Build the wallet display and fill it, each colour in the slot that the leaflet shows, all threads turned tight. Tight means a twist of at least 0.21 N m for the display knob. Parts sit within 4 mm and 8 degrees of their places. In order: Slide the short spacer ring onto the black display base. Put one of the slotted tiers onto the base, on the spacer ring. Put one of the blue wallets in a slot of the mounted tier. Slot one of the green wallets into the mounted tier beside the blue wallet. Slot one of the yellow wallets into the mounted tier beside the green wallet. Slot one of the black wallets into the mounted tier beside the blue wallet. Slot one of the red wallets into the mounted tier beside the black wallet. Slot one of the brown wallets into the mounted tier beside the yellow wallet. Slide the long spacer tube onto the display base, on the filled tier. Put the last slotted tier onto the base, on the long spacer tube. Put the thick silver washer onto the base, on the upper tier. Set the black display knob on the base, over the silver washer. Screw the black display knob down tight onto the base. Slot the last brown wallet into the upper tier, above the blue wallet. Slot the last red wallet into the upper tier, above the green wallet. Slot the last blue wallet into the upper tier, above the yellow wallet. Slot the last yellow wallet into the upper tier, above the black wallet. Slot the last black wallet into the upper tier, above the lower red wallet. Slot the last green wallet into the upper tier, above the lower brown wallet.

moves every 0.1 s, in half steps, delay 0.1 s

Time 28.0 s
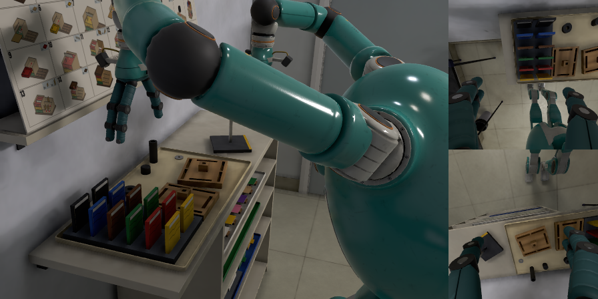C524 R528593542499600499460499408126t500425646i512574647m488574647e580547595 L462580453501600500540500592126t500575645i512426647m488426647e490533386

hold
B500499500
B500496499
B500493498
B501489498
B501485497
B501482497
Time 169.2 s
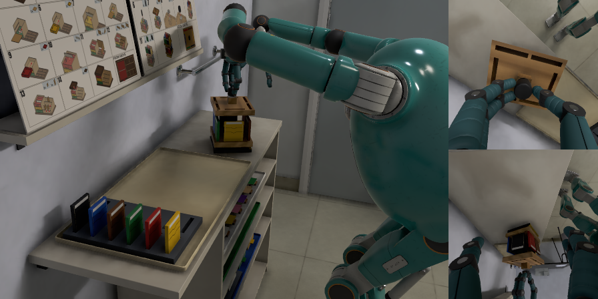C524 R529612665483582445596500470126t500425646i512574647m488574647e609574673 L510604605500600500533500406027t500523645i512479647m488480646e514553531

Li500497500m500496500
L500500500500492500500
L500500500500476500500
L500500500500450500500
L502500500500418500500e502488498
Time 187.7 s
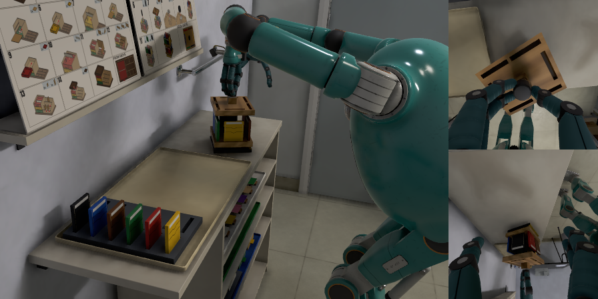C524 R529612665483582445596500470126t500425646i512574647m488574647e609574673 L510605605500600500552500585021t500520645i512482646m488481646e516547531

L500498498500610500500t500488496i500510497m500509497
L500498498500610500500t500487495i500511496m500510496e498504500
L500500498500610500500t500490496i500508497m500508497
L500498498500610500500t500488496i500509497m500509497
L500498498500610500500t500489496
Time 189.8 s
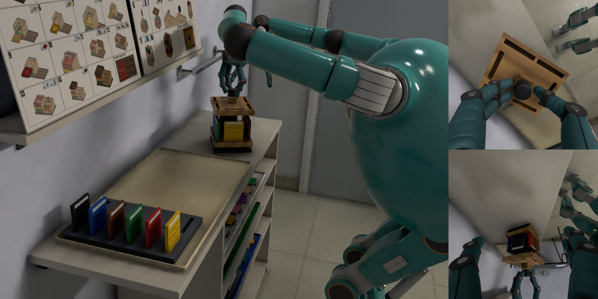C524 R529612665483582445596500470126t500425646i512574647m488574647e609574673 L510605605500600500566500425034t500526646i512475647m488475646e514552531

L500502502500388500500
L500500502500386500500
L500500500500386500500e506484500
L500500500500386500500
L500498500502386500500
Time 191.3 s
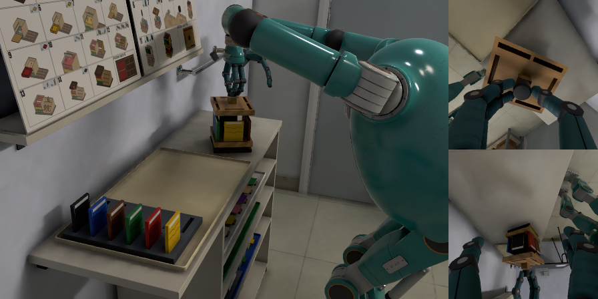C524 R529612665483582445595500470126t500425646i512574647m488574647e609574673 L510605605500600500453500588025t500521646i512479647m488479647e517544531

Lt500494498i500504499m500503499
Lt500483493i500511496m500509496
L500500500500508500500t500478491i500515495m500513495
L500500500500524500500t500480492i500514495
L500502498500548500500i500515494m500513495
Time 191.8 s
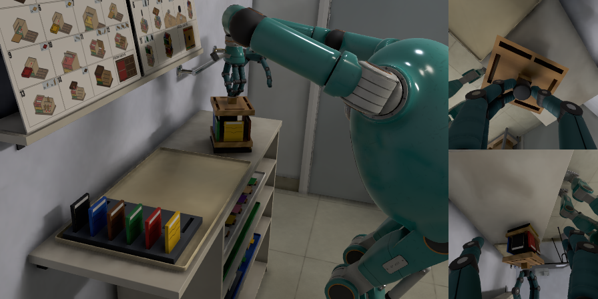C524 R529612665483582445596500470126t500425646i512574647m488574647e609574673 L510605605499600500453500588021t500519645i512481647m488481646e517543532

L502504498500576500500m500514495
L502504498500594500500t500479491i500516494m500515495
L500504500500600500500t500477489i500518493m500517494e496510498
L500504500498602500500t500474487i500520492m500519492
L500504498498602500500
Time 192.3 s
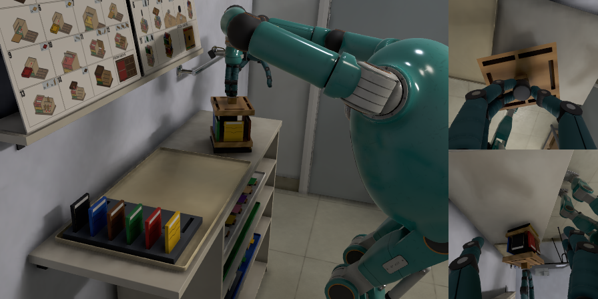C524 R529612665483582445596500470126t500425646i512574647m488574647e609574673 L510605605500600500521500598020t500519645i512481646m488481646e516546531

L500504498500602500500
L500504498500600500500t500475488
L500502498500590500500
L498502500500568500500
L498502500500542500500
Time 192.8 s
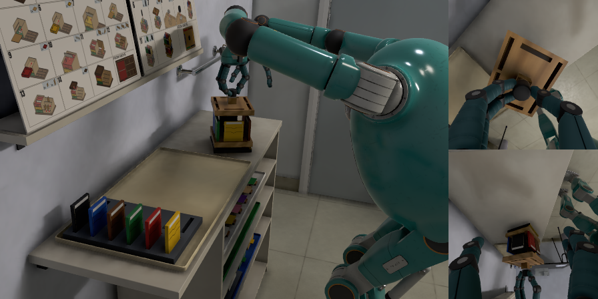C524 R529612665483582445596500470126t500425646i512574647m488574647e609574673 L510605605500600500590500543020t500518645i512481646m488482646e515550531

L498502500500520502500
hold
hold
hold
hold
L498500502500524500500
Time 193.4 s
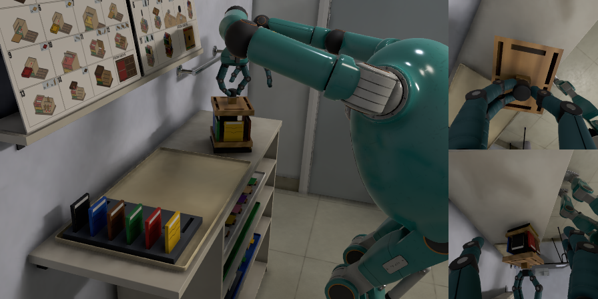C524 R529612665483582445596500470126t500425646i512574647m488574647e609574673 L510606605500600500597500525019t500518645i512482646m488483645e515550531

L498500502500544500500m500517494
L498500502502534500500
hold
hold
hold
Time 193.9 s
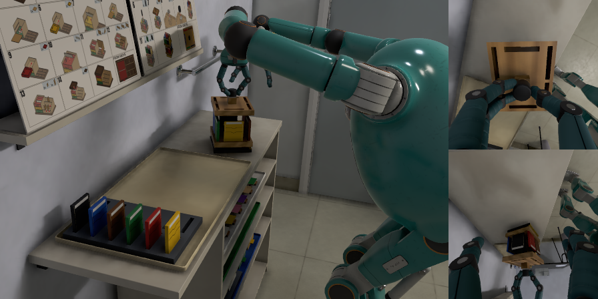C524 R529611665483582445596500470126t500425646i512574647m488574647e609574673 L510606605500600500600500505019t500518645i512482646m488483645e514551531

hold
L498500502500526500500e500496502
L498500502500544500500
L500498502500534500500
hold
hold
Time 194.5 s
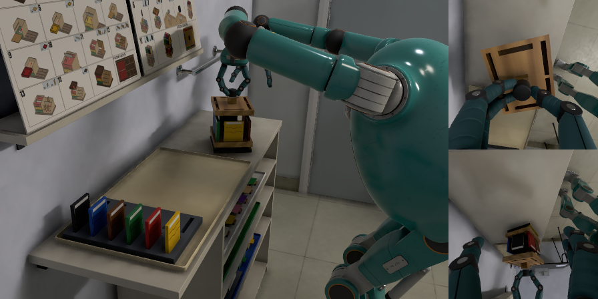C524 R529612665483582445595500470126t500425646i512574647m488574647e609574673 L510606605500600500599500485019t500518645i512482646m488484645e514551531

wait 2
Lt500487495i500511497m500508498
L500496504500500498500t500501500i500501500m500501500
L500494504t500501500i500499500m500499500
L500494504502502500500t500502500i500497500m500497500
L502494504t500502500i500496500m500496500
L502490502t500504499i500495500m500494500
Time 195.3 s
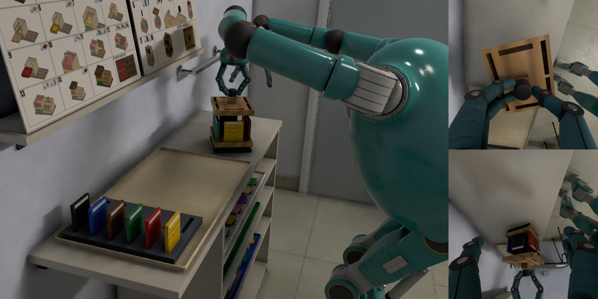C524 R529612665483582445596500470126t500425646i512574647m488574647e609574673 L510605605500600500599500485024t500522646i512480647m488482646e514551531

L498474498t500505500m500493501
L492460490498494500500t500496500i500505500m500502501
L477470468494480498500t500496500i500505500m500503501
L459492441492464496500t500495500i500505500m500505500
L452506425490454496500t500498499
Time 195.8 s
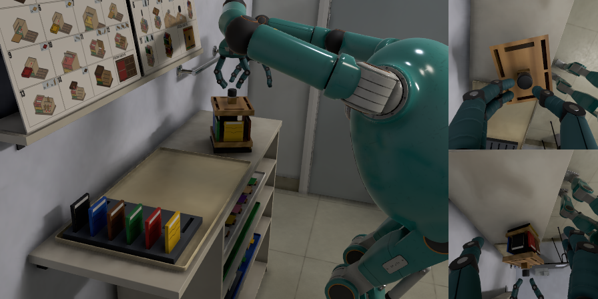C524 R529612665483582445596500470126t500425646i512574647m488574647e609574673 L508599602500600499600500491026t500522645i512479647m488478647e514548529

L452514417490450496500t500490497i500507498m500508498
L456520415490450496500t500497499i500503499m500503499e483502436
L460522413490450496500t500492498i500507498m500507498e487498436
L464524413490450494500t500504502i500498501m500498501
L470528415490450494500
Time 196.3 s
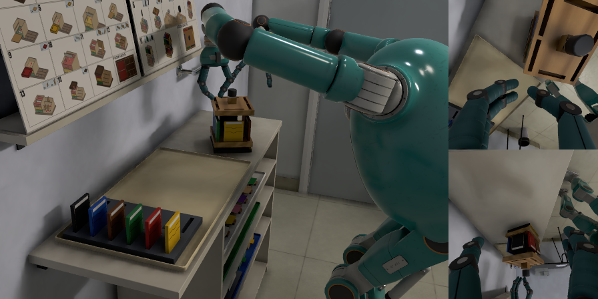C524 R529612665483582445596500470126t500425646i512574647m488574647e609574673 L496603579507599492593497537013t500515643i512485645m488485645e510548512

L474530415490450496500
L476532413492448496500
L480532416494448494500
L482534416496450494500
L480532416496450496500
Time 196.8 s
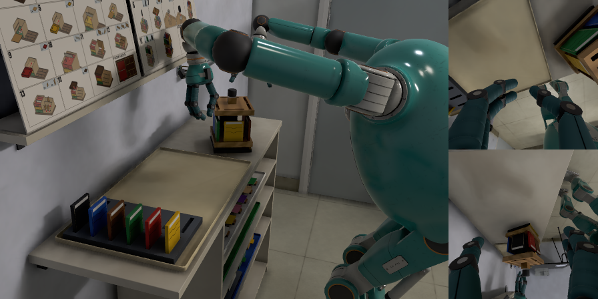C524 R529612665483582445596500470126t500425646i512574647m488574647e609574673 L489611556517598490565497576019t500519645i512483646m488482646e508552493

L476530415498448498500e514502428
L470528415500448498500
L464522415502448500500
L456520413502450502500
L448514413500450504500
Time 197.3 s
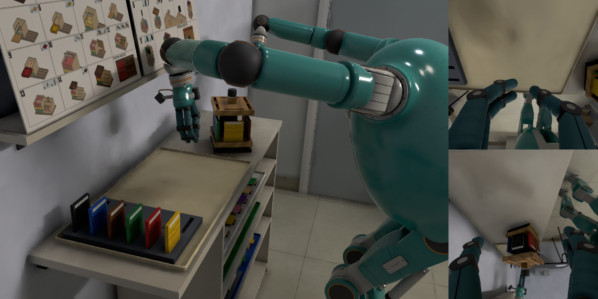C524 R529612665483582445595500470126t500425646i512574647m488574647e609574673 L482619533522598499521496598019t500519645i512483646m488482646e512554473

L442510411500448506500
L440506407500448508500
L442504407498450508500
L444506405496450506500
L448506407496450506500e514496478
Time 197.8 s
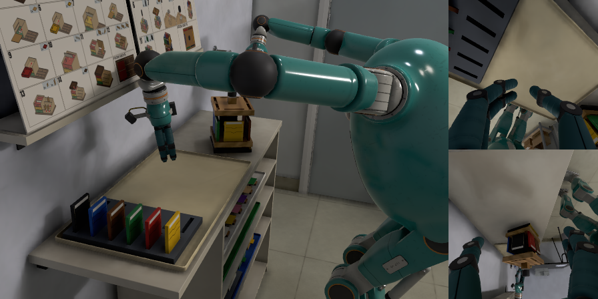C524 R529612665483582445595500470126t500425646i512574647m488574647e609574673 L467621508515599508473496596020t500519645i512483646m488482646e518555460

L452506407494448506500
L458504409494448506500
L460508409494450506500
L464508411494450506500
L466510415492450508500
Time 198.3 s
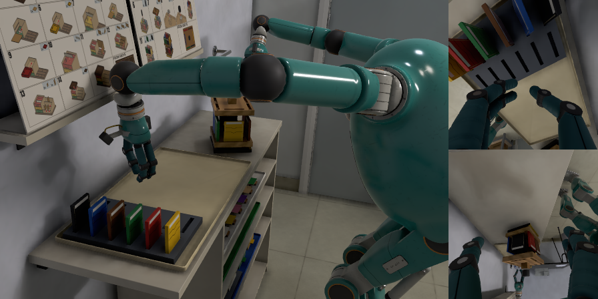C524 R529612665483582445596500470126t500425646i512574647m488574647e609574673 L454623482506599508431498572020t500519645i512483646m488482646e521556455

L470510419492450508500
L474512427492452506500
L479516444494460506500
L485516460496470506500
L490510478498484504500
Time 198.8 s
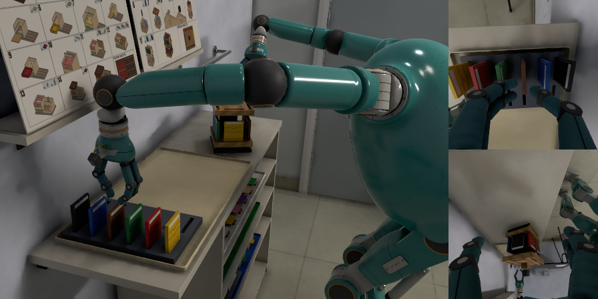C524 R529612665483582445595500470126t500425646i512574647m488574647e609574673 L446626462497600502407497535020t500519645i512483646m488482646e521558454

hold
hold
hold
hold
hold
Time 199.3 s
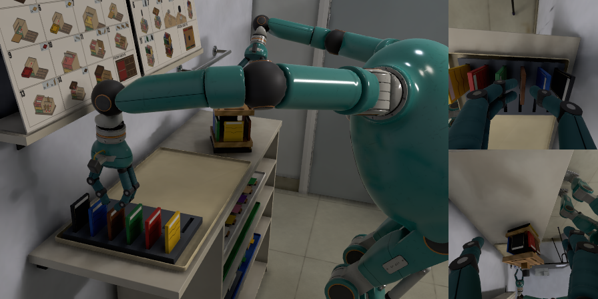C524 R529612665483582445596500470126t500425646i512574647m488574647e609574673 L445628459496600501404495529020t500519645i512483646m488482646e521559453

hold
L500520502
L500540502498500500500t500496500i500504500m500504500
L498534502t500495500m500505500
L498516500t500495500i500505500m500505500
Lt500495500i500505500m500505500
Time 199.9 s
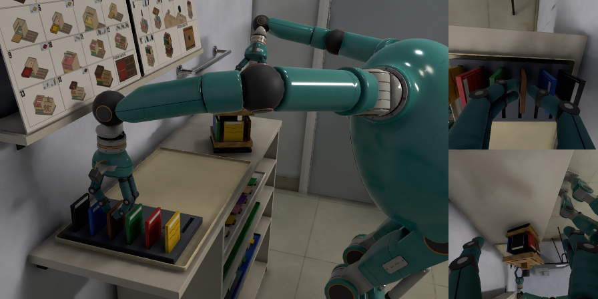C524 R529612665483582445596500470126t500425646i512574647m488574647e609574673 L445634459496600500404496529012t500515645i512486646m488486647e520560454

Lt500495500i500505500m500505500
Lt500495500i500505500m500505500
L500498500t500499500i500501500m500501500
L500494500t500494497i500504498m500504498
L500488502t500488494i500508496m500509496
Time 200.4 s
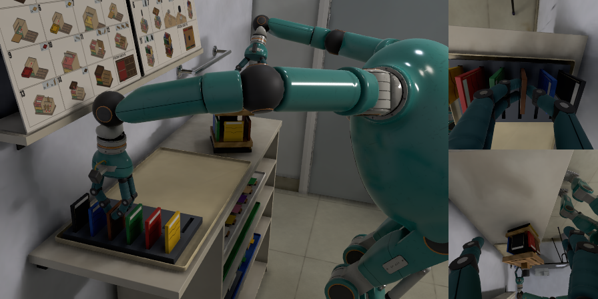C524 R529612665483582445596500470126t500425646i512574647m488574647e609574673 L445633459496600500404496529006t500512646i512489647m488489647e520561454

L502474506t500485492i500511494m500512494
L504462516500500498500t500486493i500511495m500511495
L513458550502496494500m500512495e500478508
L524462587502494492500i500511496
L534464607502490492500
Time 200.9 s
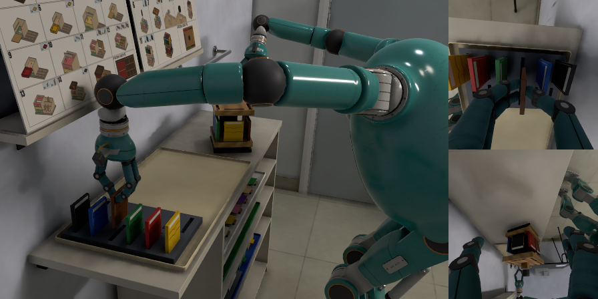C524 R529611665483582445596500470126t500425646i512574647m488574647e609574673 L447625467498600501404498527003t500510645i512490646m488490646e521557454

L540464615502486492500
L544462619502484492500
L548464617500482490500
L552464617500480490500
L556468617500480490500e485480536
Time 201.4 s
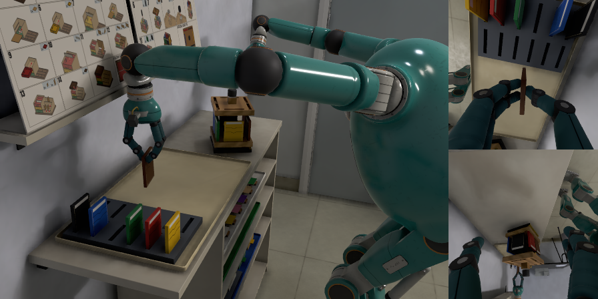C524 R529612665483582445596500470126t500425646i512574647m488574647e609574673 L459615498505600502401505513003t500510645i512490646m488490646e520553458

L558472615498480490500
L560474615494480490500
L558478617492480490500
L556482619490482490500
L553482621488488494500e476484594
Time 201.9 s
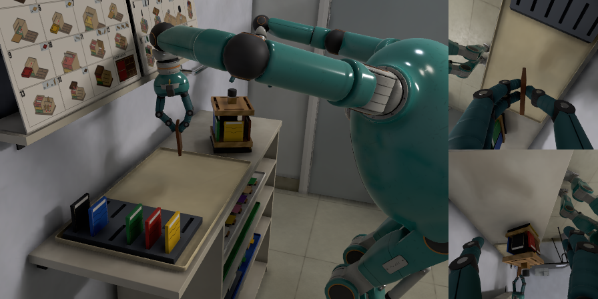C524 R529612665483582445596500470126t500425646i512574647m488574647e609574673 L474608530514599499401514494003t500510645i512490646m488490646e514549471

L549480621486492498500e482480606
L543472623486494506500e490478614
L539468625486498510500e499480620
L535464625488502514500e511478622
L531462625494502516500
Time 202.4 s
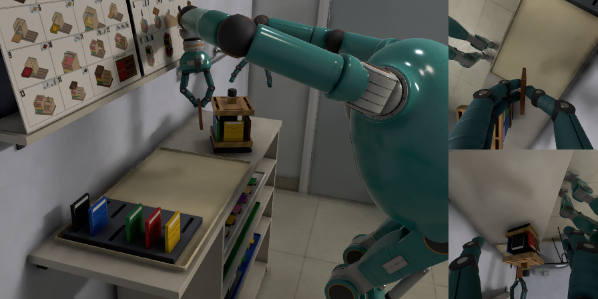C524 R529612665483582445596500470126t500425646i512574647m488574647e609574673 L486601564511598486401509487003t500510645i512490646m488490646e510544501

L527460621500502516500
L527462623506504514500
L529472623514504508500
L530484619518502500500
L522504594518500494500
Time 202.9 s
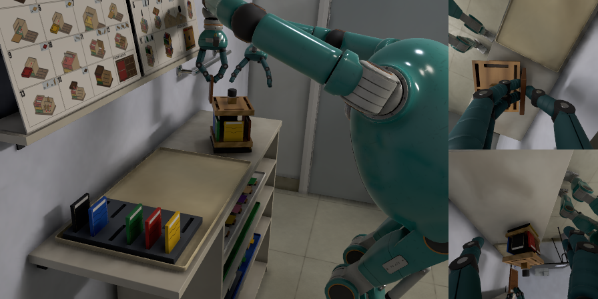C524 R529612665483582445596500470126t500425646i512574647m488574647e609574673 L494592598499600490401498490003t500510645i512490646m488490646e518541532

L515518568518500492500
L505516534
hold
L500500500502500500500
hold
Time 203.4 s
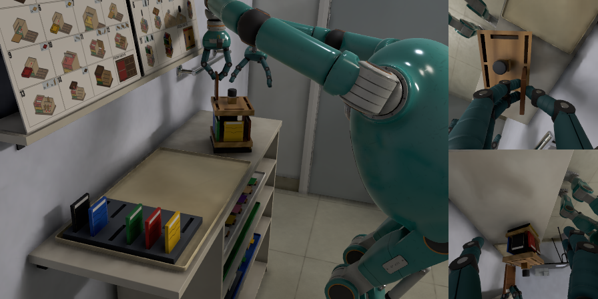C524 R529612665483582445596500470126t500425646i512574647m488574647e609574673 L497594610503600500401503490003t500510645i512490646m488490646e523545542

Lt500487494i500512495
hold
hold
L498504498500498502500
L496508496498496502500
L496508498
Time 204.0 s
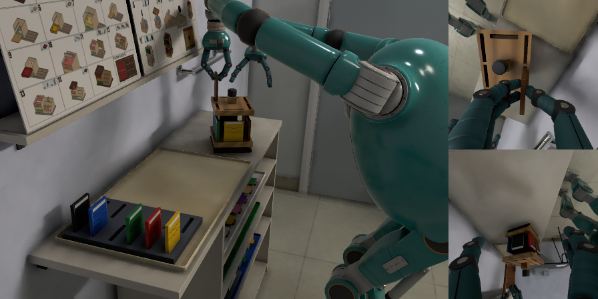C524 R529612665483582445596500470126t500425646i512574647m488574647e609574673 L496595610503600500401503489003t500510645i512490646m488490646e522545541

L500508500
L500510500
L500514500
L500516500
L500514500
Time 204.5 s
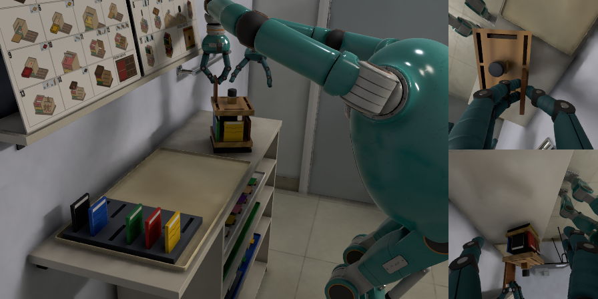C524 R529612665483582445596500470126t500425646i512574647m488574647e609574673 L496598610503600499401502488003t500510645i512490646m488490646e521546541

L500510500
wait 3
Lt500493498i500506498m500506498
Lt500499500i500501500m500501500
Lt500501500i500499500m500499500
Lt500502500i500497500m500497500
Lt500504499i500496499m500496499
Lt500506500i500494500m500494500
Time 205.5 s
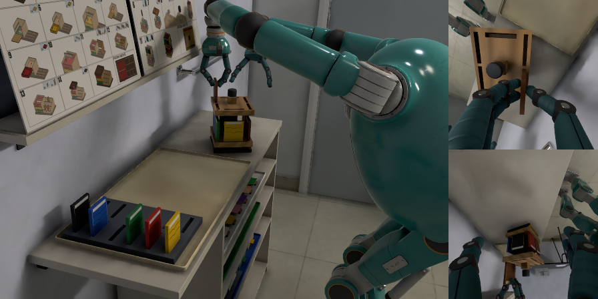C524 R529612665483582445596500470126t500425646i512574647m488574647e609574673 L496599610503600499401502488007t500512646i512488647m488488647e521547541

Li500495500m500495500
Lt500504500
Lt500502500
hold
hold
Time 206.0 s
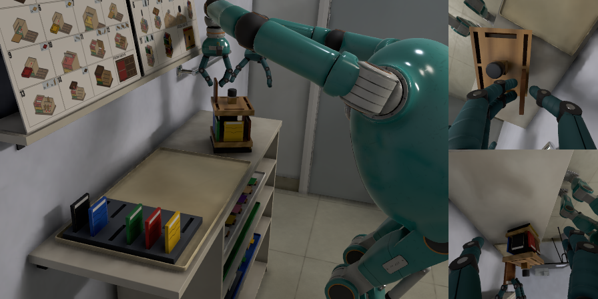C524 R529612665483582445596500470126t500425646i512574647m488574647e609574673 L496599610503600499401502488019t500519645i512483647m488483647e521547541

hold
L500486500
L500464500
L500456484498502500500
L499466456490508496500
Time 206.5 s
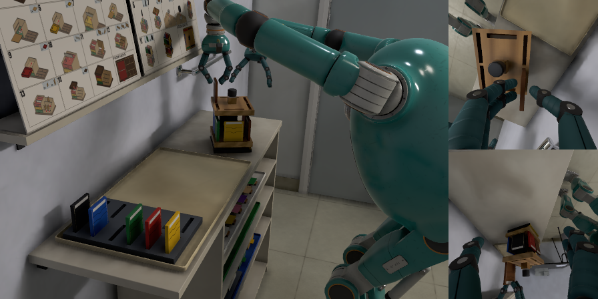C524 R529612665483582445596500470126t500425646i512574647m488574647e609574673 L496596610503600499401502488019t500519645i512482647m488482647e522545541

L492482426484512492500
L482500402482516492500
L472512385482518494500
L468518381484518494500e470494417
L468522383486518494500
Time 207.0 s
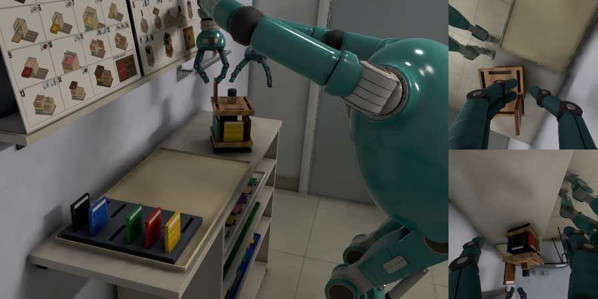C524 R529612665483582445596500470126t500425646i512574647m488574647e609574673 L493592588507599486400507499019t500519645i512482647m488482647e516542528

L470524385488518494500
L470526385492520492500
L470528383494520492500
L472530383498520492500
L474532385502522490500
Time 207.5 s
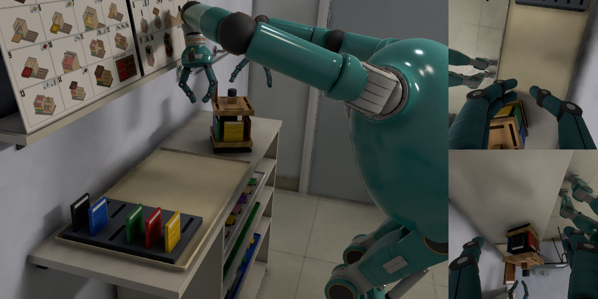C524 R529612665483582445596500470126t500425646i512574647m488574647e609574673 L485599556510597476402514516019t500519645i512482647m488482647e510544503

L476534383504522488500
L476536383508520488500e514514402
L474536383512516490500e522510404
L472536385514512492500
L472536385514508496500
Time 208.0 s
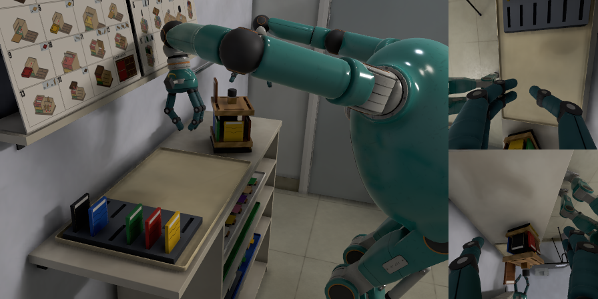C524 R529612665483582445595500470126t500425646i512574647m488574647e609574673 L479609524515597480409521535019t500519645i512482647m488482647e513548476

L470534383516504498500
L472532383514500502500
L474530383512496504500
L476530381510492506500
L480530382506490508500
